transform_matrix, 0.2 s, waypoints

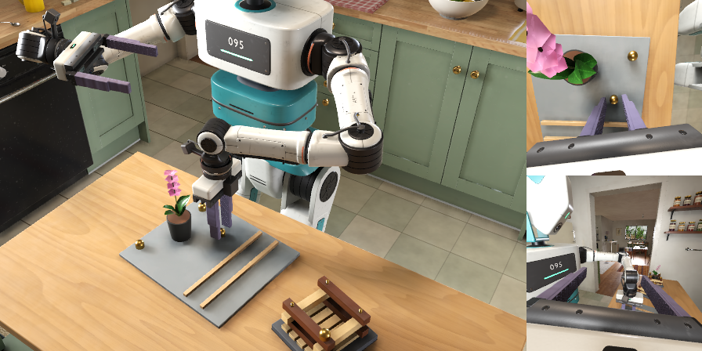R 412 -54 382, -37 93 -7, 93 35 -13, 128. L 414 157 33, 0 0 -100, -99 -12 0, 36. Base. Camera 1130 837 952, -62 -48 -61, -61 80 -1
right matrix: 0.099 0.925 -0.366 0.412 0.114 0.355 0.928 -0.054 0.989 -0.133 -0.071 0.382; gripper: 0.128
left matrix: 0.124 -0.992 0.002 0.414 -0.992 -0.124 0.001 0.157 -0.001 -0.002 -1.000 0.033; gripper: 0.036
base: 0.000 0.000 0.000

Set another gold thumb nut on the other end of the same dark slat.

right matrix: 0.099 0.925 -0.366 0.412 0.114 0.355 0.928 -0.054 0.989 -0.133 -0.070 0.383
left matrix: 0.125 -0.992 0.004 0.414 -0.992 -0.125 -0.001 0.157 0.001 -0.004 -1.000 0.023
